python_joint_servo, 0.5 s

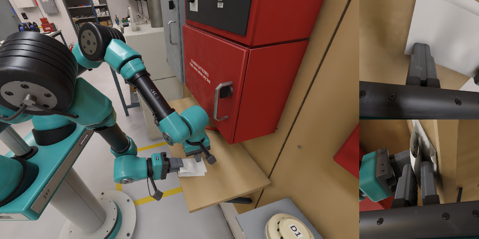R joints -13 58 124 2 -75 73, 643 -78 24, 94 27 -23, -23 -2 -97, 10. L joints -24 65 80 -31 45 -27, 714 -37 14, 7 2 -100, -96 -27 -7, 0. Camera 687 -466 532, -5 79 -61, 100 1 -7
right.servo_j([-0.219, 1.018, 2.167, 0.033, -1.303, 1.267])
right.gripper.move(0.010)
left.servo_j([-0.414, 1.127, 1.394, -0.533, 0.785, -0.478])
left.gripper.move(0.000)

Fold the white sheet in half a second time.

right.servo_j([-0.262, 0.964, 2.241, 0.076, -1.310, 1.225])
right.gripper.move(0.000)
left.servo_j([-0.412, 1.133, 1.394, -0.539, 0.781, -0.471])
